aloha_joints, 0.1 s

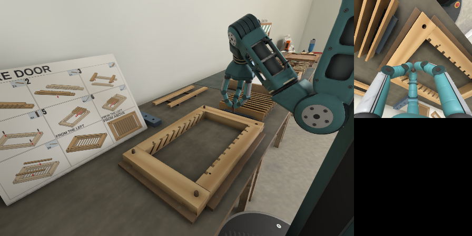R joints 39 -6 139 -40 -112 -127, 231 -199 102, 6 -1 -100, 39 92 2, 4, tips 0 -9 152, 10 6 152, -10 6 152. Torso joints 710. Base. Camera 337 394 357, 15 -86 -48, -99 -16 -2
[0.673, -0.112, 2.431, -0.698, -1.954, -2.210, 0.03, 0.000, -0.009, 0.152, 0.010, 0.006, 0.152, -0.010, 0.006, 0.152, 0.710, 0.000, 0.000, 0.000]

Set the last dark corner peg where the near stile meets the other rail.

[0.753, -0.229, 2.480, -0.719, -1.923, -2.193, 0.00, 0.000, 0.002, 0.146, -0.005, -0.003, 0.143, 0.005, -0.003, 0.143, 0.710, 0.000, 0.000, 0.000]
